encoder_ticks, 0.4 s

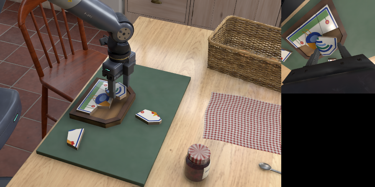R joints -34 45 85 0 49 -122, 453 268 76, 0 0 -100, 41 91 0, 62. Torso joints 479. Base. Camera 681 -682 849, -13 77 -63, 98 19 3
1659,2563,3018,2050,2608,661,62,479,0,0,2048

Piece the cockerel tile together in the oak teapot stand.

1627,2597,2964,2051,2627,426,56,479,0,0,2048
